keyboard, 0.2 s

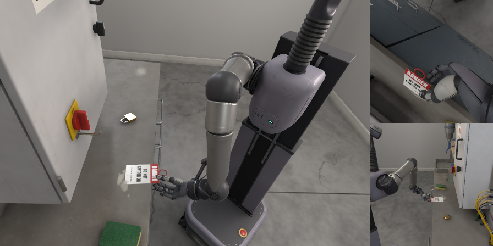R -13 667 423, -96 -11 28, -10 99 3, 30, tips 12 18 104, 20 61 105, 5 60 105, -9 34 56. Camera 1531, 8 68 73, 99 -11 0

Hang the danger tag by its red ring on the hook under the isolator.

> a2 x9 thumb 1 5 0 index -1 -4 0 middle 0 -5 1
